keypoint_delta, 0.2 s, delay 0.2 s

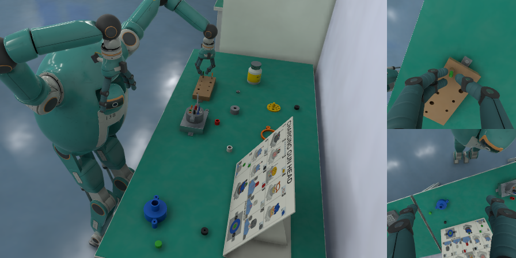R -226 672 962, 0 100 0, 46 0 89, 126, tips 0 -75 146, 12 74 147, -12 74 147. L 87 1001 1682, -9 100 3, 97 8 24, 13, tips 0 15 146, 12 -14 146, -12 -15 146. Base. Camera 1067, 2 64 77, 100 -3 0

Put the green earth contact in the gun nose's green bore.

R500500500 L500500500487499497513501503t500491500i500508500m500508500
